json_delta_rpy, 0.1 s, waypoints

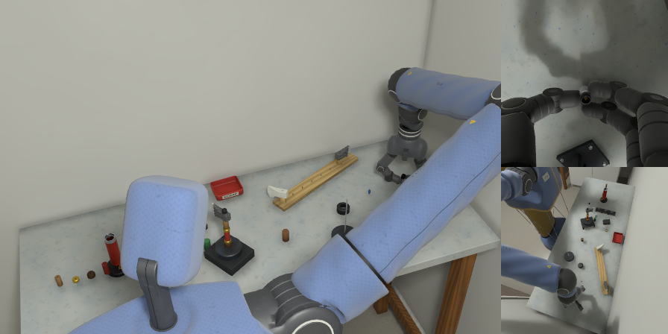R 589 -776 24, 0 0 -100, -61 -79 0, 3, tips 0 -15 158, 15 14 161, -15 7 158. Base. Camera -548 7 1211, 74 -21 -64, -32 -95 -5

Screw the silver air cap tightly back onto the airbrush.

{"arm": {"position": {"x": -4.2, "y": 2.5, "z": 24.4}, "rotation": {"roll": 0.4, "pitch": -0.1, "yaw": 0.0}, "grip": 0.00, "thumb": {"thumb_x": 0.0, "thumb_y": 3.4, "thumb_z": -1.9}, "index": {"index_x": 0.0, "index_y": -5.4, "index_z": -2.5}, "middle": {"middle_x": 0.0, "middle_y": 0.7, "middle_z": 0.0}}, "base": {"forward": 0.0, "left": 0.2, "turn_left": 0.0}}
